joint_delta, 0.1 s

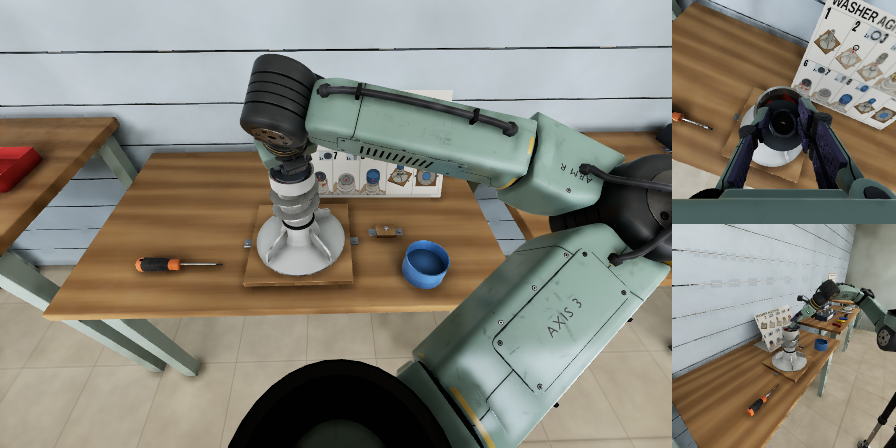R joints 58 104 -64 134 80 -82 -124, 677 107 287, 65 15 -74, 38 -91 15, 36. Torso joints 602. Base. Head 2 49. Camera 234 2 609, 66 2 -75, 3 -100 0

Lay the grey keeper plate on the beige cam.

R486497480479481508492491 B500500500
